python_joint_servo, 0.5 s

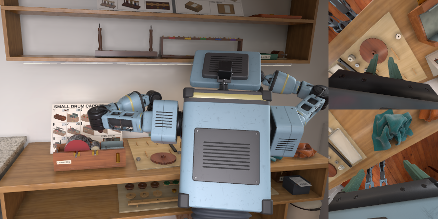R joints 139 49 -84 119 -63 102 -106, 381 -204 280, 0 0 -100, 0 -100 0, 110. L joints 89 80 -49 140 100 -103 28, 313 336 159, 0 0 -100, 52 86 0, 29. Torso joints 431. Base. Camera -1116 145 654, 97 9 -24, 10 -99 2
right.servo_j([2.421, 0.853, -1.473, 2.083, -1.107, 1.789, -1.845])
right.gripper.move(0.110)
left.servo_j([1.548, 1.404, -0.852, 2.442, 1.747, -1.806, 0.490])
left.gripper.move(0.029)
torso.move(0.431)
base.move(0.000, 0.000, 0.000)

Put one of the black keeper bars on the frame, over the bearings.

right.servo_j([2.422, 0.853, -1.472, 2.083, -1.105, 1.789, -1.845])
left.servo_j([1.732, 0.923, -1.176, 2.420, 1.617, -1.809, 1.269])
